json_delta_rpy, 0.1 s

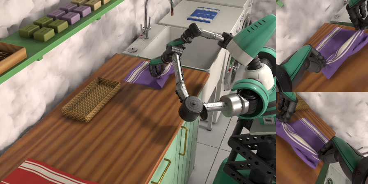R 612 -57 75, 8 6 -99, 97 24 9, 0, tips 15 37 125, 21 49 125, 2 47 126, -12 46 122, -28 49 110. L 612 139 74, 6 -6 -100, -97 25 -7, 0, tips 14 -38 123, 21 -49 125, 3 -49 124, -13 -47 122, -28 -49 110. Base. Camera -59 1729 1070, 37 -75 -54, -89 -45 0

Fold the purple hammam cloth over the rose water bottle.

{"right": {"position": {"x": 8.7, "y": -0.8, "z": -3.3}}, "left": {"position": {"x": 9.2, "y": -0.3, "z": -4.4}}}
